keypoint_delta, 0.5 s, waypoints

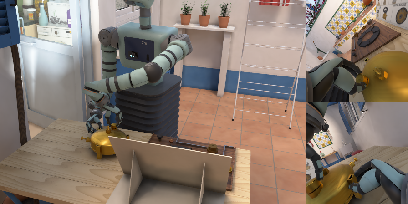R -251 751 1368, 57 36 -74, -79 0 -61, 14, tips 13 25 105, 17 51 105, 2 52 106. L -169 698 1344, 0 100 1, -99 0 -10, 20, tips 13 -22 104, 20 -55 105, 5 -54 105. Base. Camera 805, 1 39 92, 100 -3 0

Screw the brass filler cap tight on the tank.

R500500500489501492511501508t503522492i500486495m501493497 L499500500486501497517501500t500507500i500492500m500491500
